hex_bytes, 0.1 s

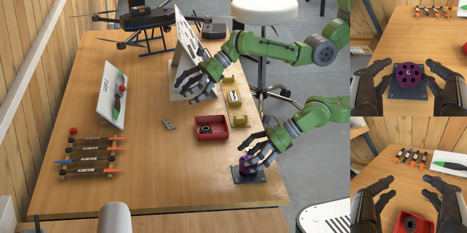R -2 814 1670, -78 55 -31, -37 0 93, 60, tips 18 -38 147, 18 38 147, -18 38 147, -18 -38 147. L 180 936 1441, -81 59 -6, -6 1 100, 72, tips 19 44 147, 18 -44 147, -18 -34 150, -18 34 149. Base. Camera 994, -2 48 88, 100 4 0

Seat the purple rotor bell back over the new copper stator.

8008008008008008008678008008008008008008008008008008008008008008008008008006D0800800800800800800800800800800800800800800800
